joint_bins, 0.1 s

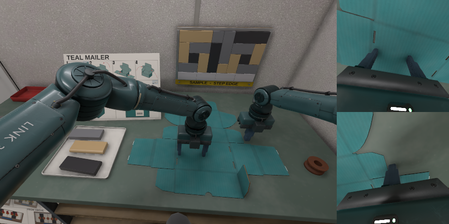R joints 86 36 -110 61 98 -69 25, 578 -296 882, 1 0 -100, -1 -100 0, 0. L joints 93 -7 -123 63 110 -62 64, 490 -62 885, 1 0 -100, -1 -100 0, 79. Torso joints 443. Base. Camera 113 5 1382, 77 4 -63, 5 -100 0

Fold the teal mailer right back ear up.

128 128 128 128 128 128 128 0 128 128 128 128 128 128 128 185 128 128 128 128
